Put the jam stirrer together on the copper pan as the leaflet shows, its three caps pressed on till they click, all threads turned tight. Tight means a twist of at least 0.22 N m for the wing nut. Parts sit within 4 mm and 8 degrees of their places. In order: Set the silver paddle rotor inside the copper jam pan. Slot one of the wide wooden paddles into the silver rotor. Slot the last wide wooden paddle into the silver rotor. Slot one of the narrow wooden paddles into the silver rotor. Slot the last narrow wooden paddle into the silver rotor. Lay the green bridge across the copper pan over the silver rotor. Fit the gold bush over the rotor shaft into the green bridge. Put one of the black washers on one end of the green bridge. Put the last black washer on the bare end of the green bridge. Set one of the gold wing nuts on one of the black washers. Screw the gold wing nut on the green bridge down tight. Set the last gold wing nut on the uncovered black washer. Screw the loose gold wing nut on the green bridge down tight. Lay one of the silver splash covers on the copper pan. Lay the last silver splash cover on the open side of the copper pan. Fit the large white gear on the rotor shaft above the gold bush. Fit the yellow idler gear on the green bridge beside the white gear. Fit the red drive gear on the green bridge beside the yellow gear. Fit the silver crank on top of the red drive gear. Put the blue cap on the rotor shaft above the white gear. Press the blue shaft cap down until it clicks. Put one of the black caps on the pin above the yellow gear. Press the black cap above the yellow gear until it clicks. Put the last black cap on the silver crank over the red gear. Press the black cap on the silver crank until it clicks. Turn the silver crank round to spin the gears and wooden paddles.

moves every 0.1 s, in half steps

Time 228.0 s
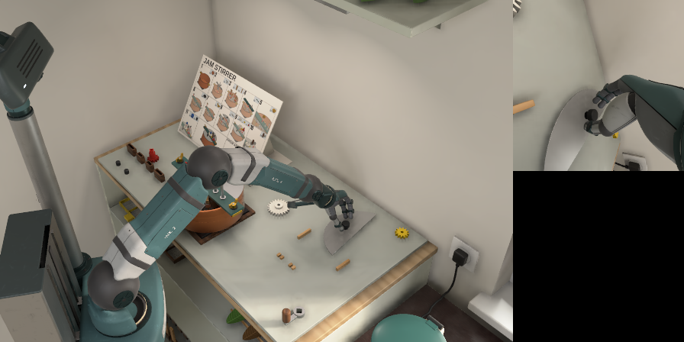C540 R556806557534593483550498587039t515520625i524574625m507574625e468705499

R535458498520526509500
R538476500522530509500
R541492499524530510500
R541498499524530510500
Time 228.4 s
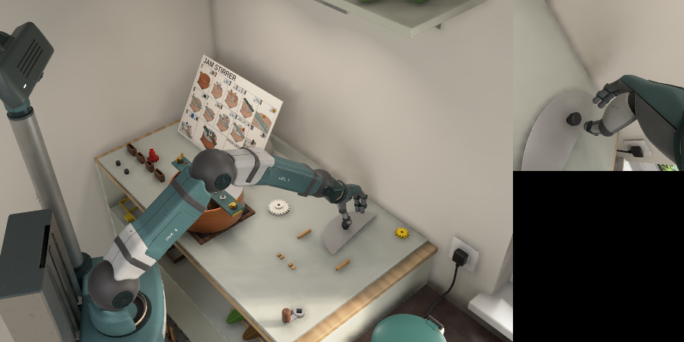C540 R564801557524597491567490573039t515520625i524574625m507574625e470706498

R540500497525530509500
R542504497525530509500
R540506497525530509500
R540506497525530509500
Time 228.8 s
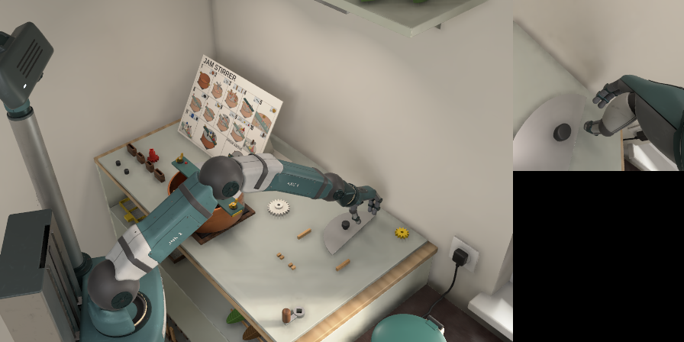C540 R572802557517598504582484555039t515520625i524574625m507574625e474711498

R540506497525530509500
R541504499525528509500
R539506498526528507500
R539506496526526507500
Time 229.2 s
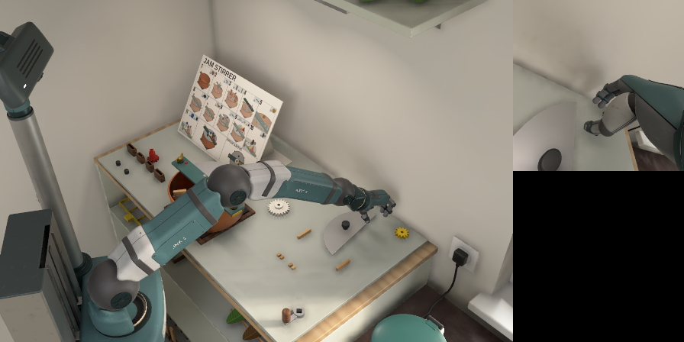C540 R580803558513597519592481534039t515520625i524574625m507574625e478717497

R525504495518518505500
R510502498
hold
hold
